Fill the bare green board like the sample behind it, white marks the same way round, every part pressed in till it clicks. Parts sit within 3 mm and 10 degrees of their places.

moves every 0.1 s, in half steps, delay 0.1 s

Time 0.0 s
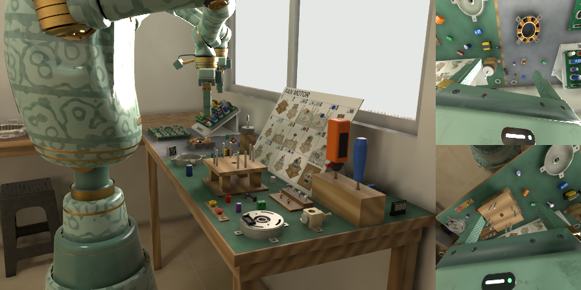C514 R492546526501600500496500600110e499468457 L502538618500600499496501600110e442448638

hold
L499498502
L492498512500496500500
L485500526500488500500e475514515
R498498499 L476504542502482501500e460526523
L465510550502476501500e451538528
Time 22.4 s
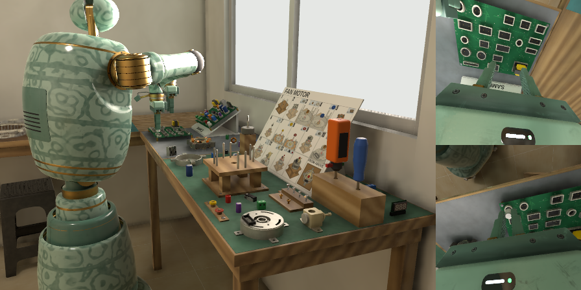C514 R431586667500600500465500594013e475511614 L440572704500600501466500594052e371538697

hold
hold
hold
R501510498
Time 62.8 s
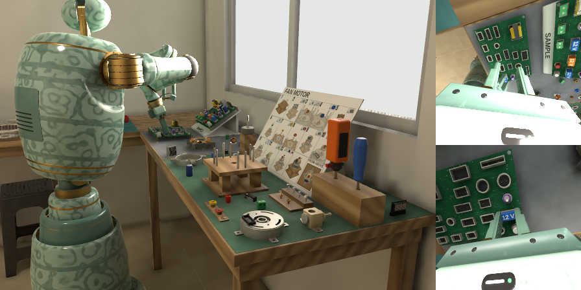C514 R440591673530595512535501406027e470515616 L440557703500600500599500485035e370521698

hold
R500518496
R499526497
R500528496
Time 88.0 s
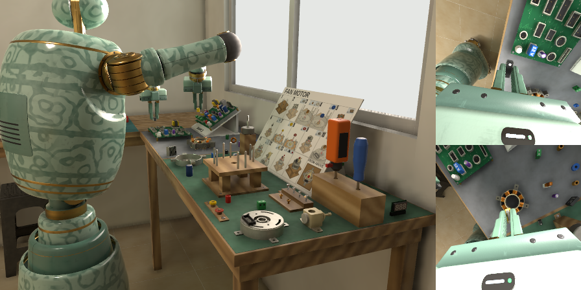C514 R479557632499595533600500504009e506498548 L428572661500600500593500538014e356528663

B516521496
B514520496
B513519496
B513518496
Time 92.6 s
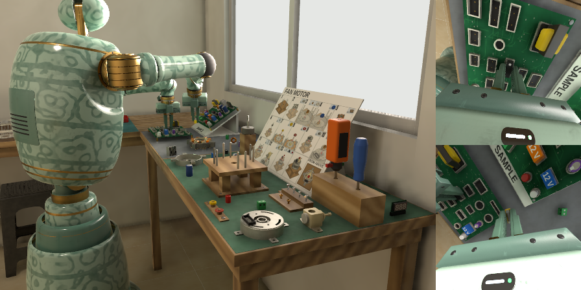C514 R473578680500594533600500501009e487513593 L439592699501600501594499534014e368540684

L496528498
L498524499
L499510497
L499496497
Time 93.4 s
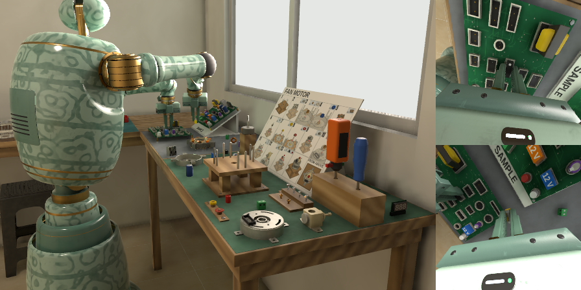C514 R474578681500595533600500501009e487513593 L439592699500600501594500534014e367540684

L501492498500500500527
hold
hold
hold
L496498498500498500500
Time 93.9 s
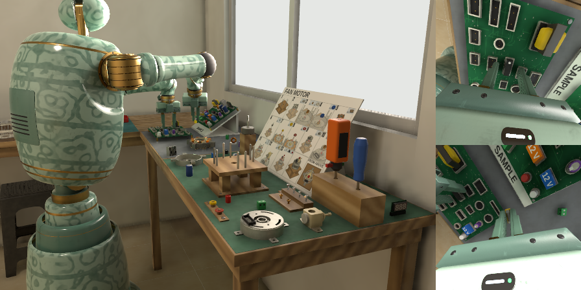C514 R474578680500595533600500501009e487513593 L439591699500600501594500534041e368539684

L493480486500484500500
L491462472500468500500
L488458455500448500500
L483462441498430499500
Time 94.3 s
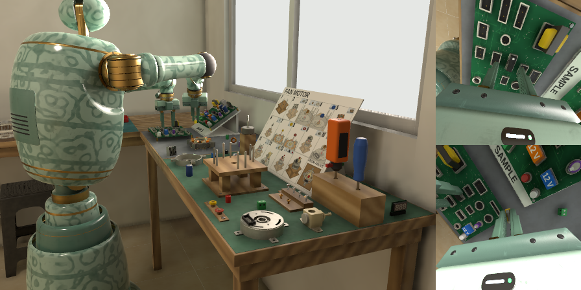C514 R474578681500595533600500501009e487513593 L438586695500600501587499549041e365535686

L480468433498422499500
L481474436500424500500
L485480447500438500500
L489486462497456501500
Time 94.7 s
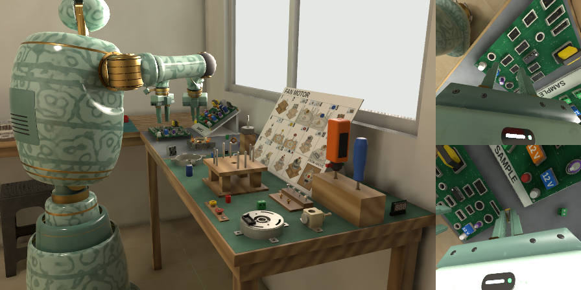C514 R474578680500595533600500501009e487513593 L434580681501600501548499588041e362529689

L494492480497478501500
hold
L499500497
L499500497500500500500
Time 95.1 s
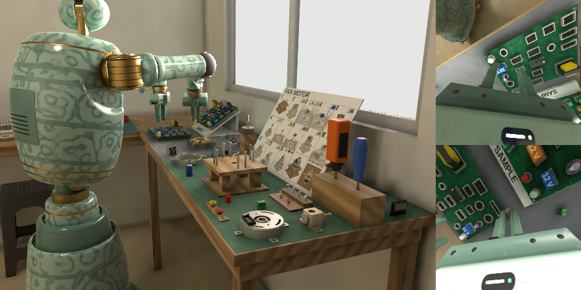C514 R474578681500595533600500501009e487513593 L433578678500600501535499594041e361527690

hold
hold
B500500501
B500502509
B499505525
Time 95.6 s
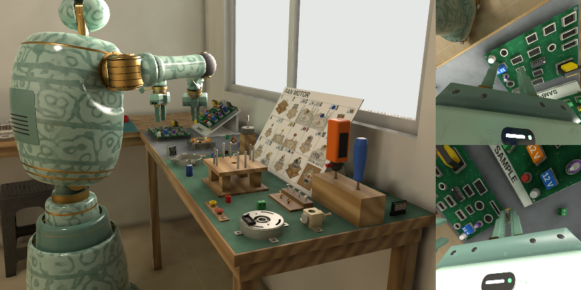C514 R473578681500595533600500501009e487513594 L433578678500600501534499594041e360527690

B498508541
B498510554
B498511562
B498512565
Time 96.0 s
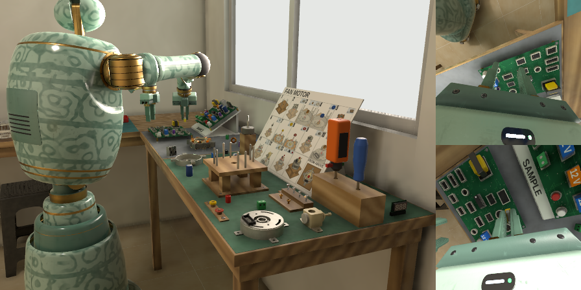C514 R452578696495595532599500515009e476513614 L412578687500600501521499598041e336527689

B498512562
B498510554
B498508542
B499505526
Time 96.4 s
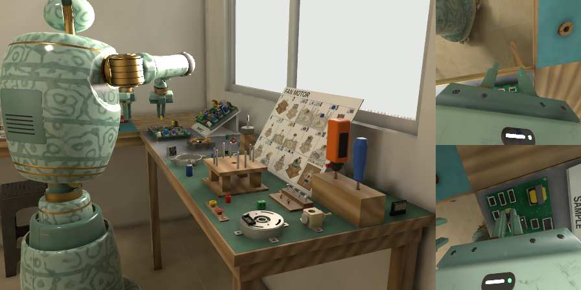C514 R422578711490595531595500532009e461513633 L384578696500600500504500600041e311527684

hold
hold
hold
hold
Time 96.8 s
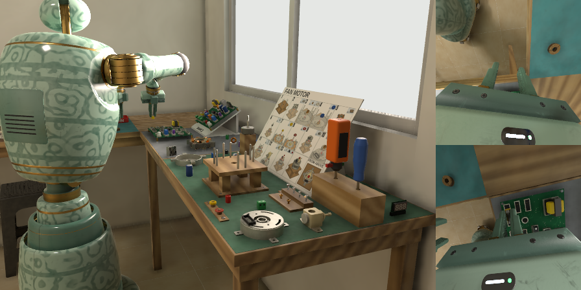C514 R418578713489595531594500535009e460513635 L380578696500600500501500600041e309527683

hold
hold
hold
R515514509500504500500
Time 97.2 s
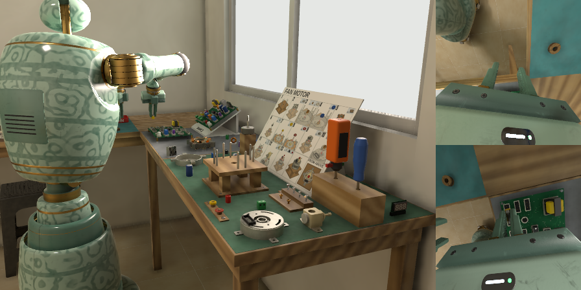C514 R417578713489595531594500535009e460513635 L380578696500600500501500600041e309527683

R528530520500506500500
R525538518500504500500
R513532510
R505518503
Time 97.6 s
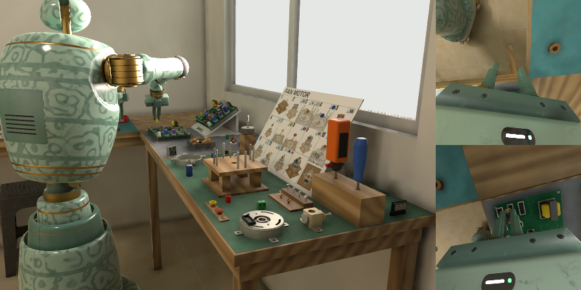C514 R422585716489595530595500532009e458518636 L380578696500600500501500600041e309527683

R501504498500502500500
hold
hold
hold
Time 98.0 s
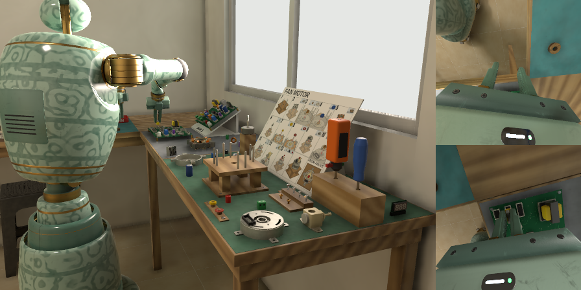C514 R422586716490595530595500531009e458518636 L380578696500600501501499600041e309527683

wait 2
R498508504500494500500
R497518505500488500500
R497522501
R499520497
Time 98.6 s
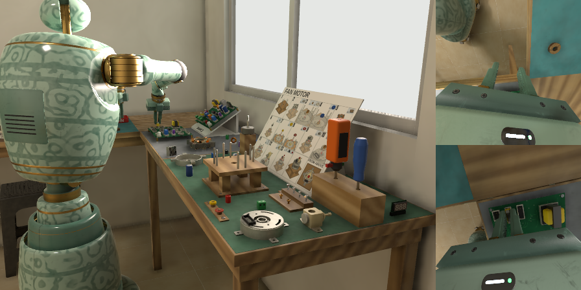C514 R422590717488595530593500536009e457521636 L380578696500600500501500600041e309527683

R499516497
R499518497
hold
hold
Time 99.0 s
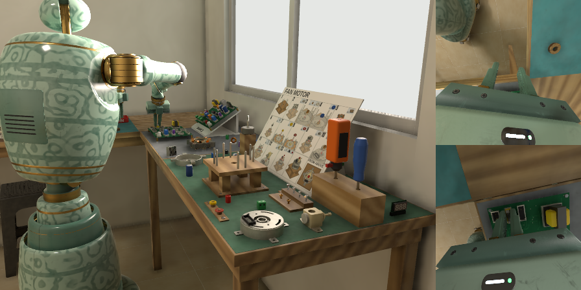C514 R422591717488594531593500536009e457522636 L380578696500600501501499600041e309527683

hold
R501518498
R499526497
R500528496
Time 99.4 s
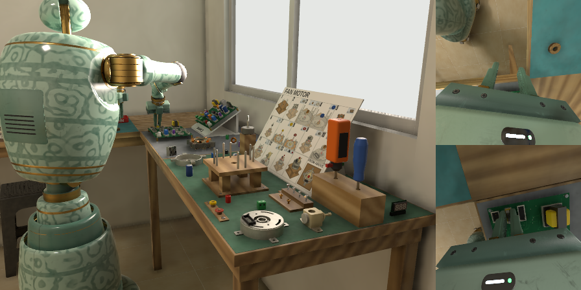C514 R422591717488594531593500536009e456522636 L380578696500600501501499600041e309527683

R499526497
R501512498
R501498498
R501494498
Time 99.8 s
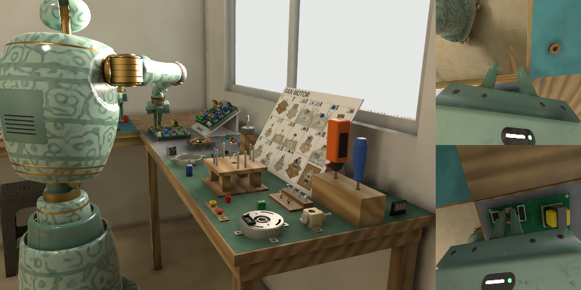C514 R422591717488595530593500536009e457522636 L380579696500600500501500600041e309527683

R501494498500500500500
hold
hold
R501494498500498500532
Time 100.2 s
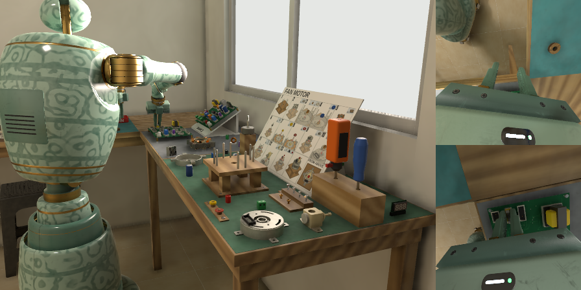C514 R422591717488595530593500536009e457522636 L380578696500600501501499600041e309527683

hold
hold
R498500499
R498496499
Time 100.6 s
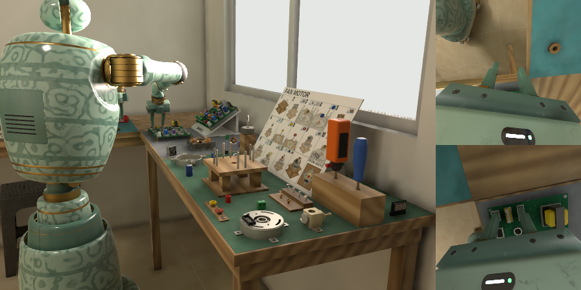C514 R422591717488594530593500537041e457521636 L380578696500600501501499600041e309527683

R499470497
R499444497
R498440499
R500452500
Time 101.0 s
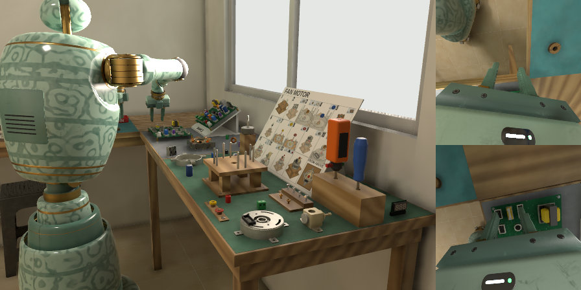C514 R422581717488594531593500537041e458516636 L380578696500600501501499600041e309527683

R500474500
R501490498
hold
hold
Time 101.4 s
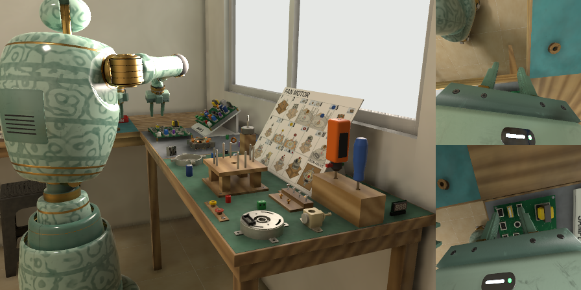C514 R422578717488594530593500537041e459514635 L380578696500600500501500600041e309527683

hold
B498498500
B495494499
B492490498
B488487497
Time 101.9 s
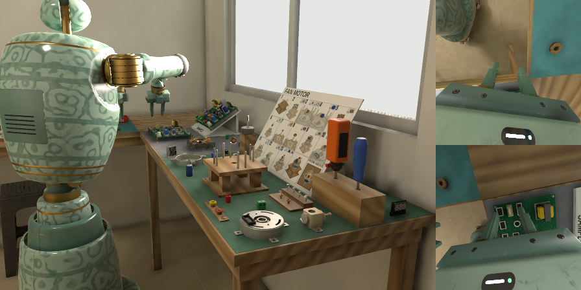C514 R423578715488595530593500537041e460514633 L381578694500600500501500600041e311527681

B484483496
B481479495
B479475494
B476472494
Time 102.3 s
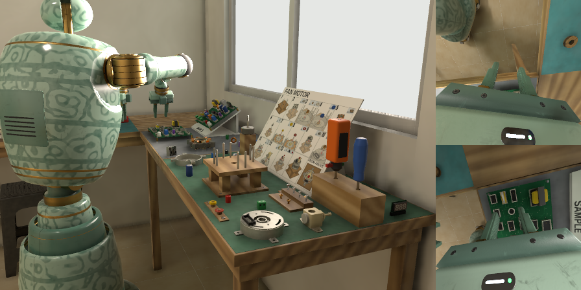C514 R430578704488595530593500536041e467514621 L388578684500600500502500600041e318527671

B473469493
B470466493
B467463492
B465461491
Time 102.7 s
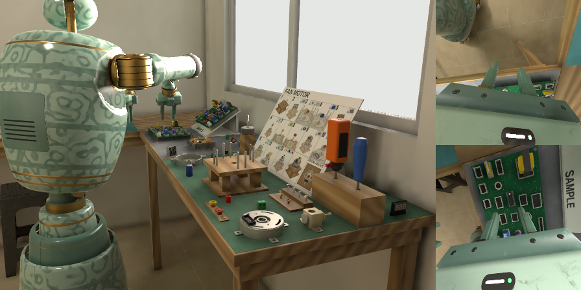C514 R442578687489595531594500534041e478514601 L400578667500600500504500600041e330527654

B464459491
B463457491
B461456490
B460455490
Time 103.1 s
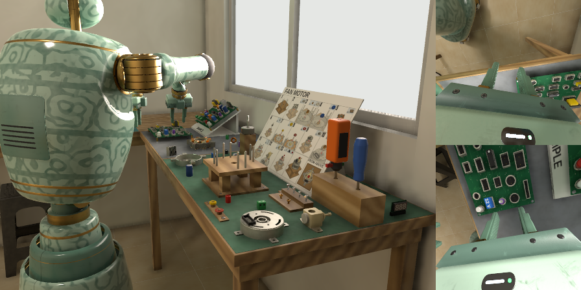C514 R458578663490595531595500531041e491514575 L415578645500600500507500600041e345527633

B459454490
B459454490
B459454489
B459454489
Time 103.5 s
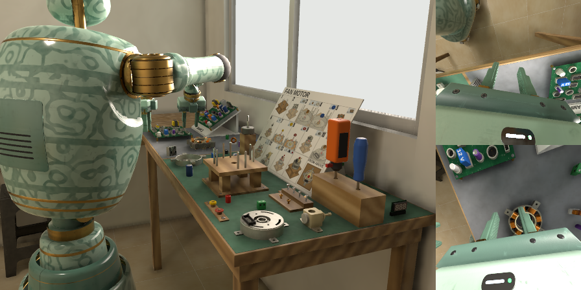C514 R474578635491594531596500528041e504514547 L430578619500600501510499599041e360527610

B459454490
B460455490
B462457490
B463458491
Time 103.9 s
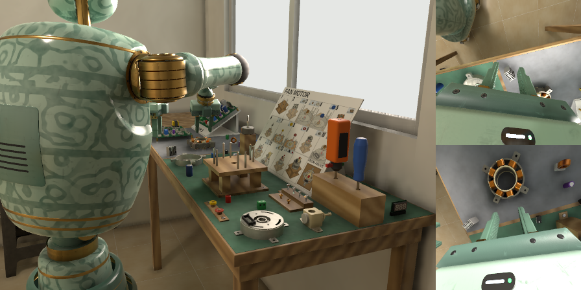C514 R489578608492594532597500525041e516514519 L445578593500600501514499599041e374527587

B465460492
B467463492
B469465492
B472468493
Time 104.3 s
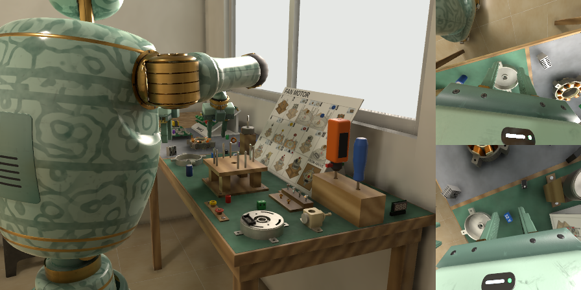C514 R501578585493594532597500522041e526514496 L457578571500600501516499599041e385527567

B474471493
B477474494
B480477495
B484481496
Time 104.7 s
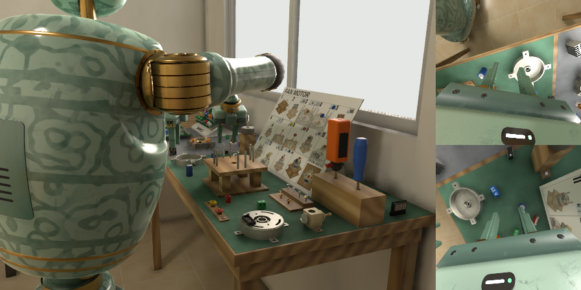C514 R509578567493594532598500520041e532514479 L465578554500600501518499598041e393527552

B487485497
B490489498
B494493498
B497497499
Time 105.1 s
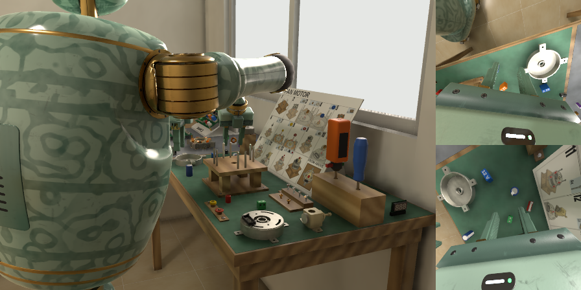C514 R513578559493594532598500520041e535514472 L468578546500600501519499598041e396527546

R499500502
hold
hold
hold
